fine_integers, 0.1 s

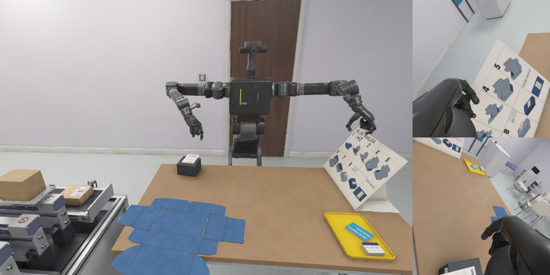R 363 -335 217, 6 6 -100, 74 67 9, 46, tips 15 5 123, 15 89 124, 6 44 74, -10 40 66, -21 39 60. L 503 499 307, -2 -11 -99, -58 -81 10, 38, tips 15 -9 118, 15 -80 113, 6 -44 75, -10 -40 66, -22 -39 60. Base. Camera 1627 -146 727, -92 -10 -37, -9 100 -3
36301,-33478,21709,12551,28396,1235,4606,1546,520,12309,1537,8869,12443,609,4383,7440,-1016,3975,6605,-2104,3877,6006,50300,49940,30742,28870,-9248,177,3804,1519,-893,11809,1527,-7995,11284,578,-4401,7482,-1019,-3980,6638,-2150,-3871,5995,0,0,0

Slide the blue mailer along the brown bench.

37967,-31726,21742,12295,28515,1240,3097,1594,1568,10714,1588,7758,10736,615,4345,7487,-1030,3989,6583,-2101,3867,6031,49836,45895,30719,27532,-13002,398,3042,1593,-1577,10686,1536,-7776,10773,580,-4399,7471,-1031,-3976,6722,-2115,-3866,6012,0,-12,1
